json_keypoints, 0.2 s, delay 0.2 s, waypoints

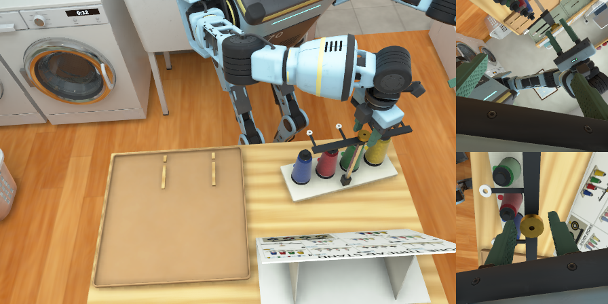R 600 -77 259, 1 -2 -100, 100 -2 1, 42. L 616 184 317, -27 -89 -38, 50 -46 73, 110. Base. Camera 950 -582 1008, -52 21 -83, 46 89 -6
{"right": {"points": [598.5, -74.5, 378.7, 568.5, -76.4, 258.4, 630.8, -77.6, 259.1]}, "left": {"points": [648.6, 290.0, 362.4, 648.6, 153.6, 365.0, 583.9, 213.7, 269.6]}, "base": [0.0, 0.0, 0.000]}

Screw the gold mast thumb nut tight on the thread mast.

{"right": {"points": [598.8, -74.3, 378.7, 579.1, -100.4, 259.1, 620.2, -53.6, 258.4]}, "left": {"points": [648.6, 290.4, 363.2, 648.6, 154.0, 365.1, 584.1, 214.5, 269.9]}, "base": [-0.1, -0.8, 0.000]}
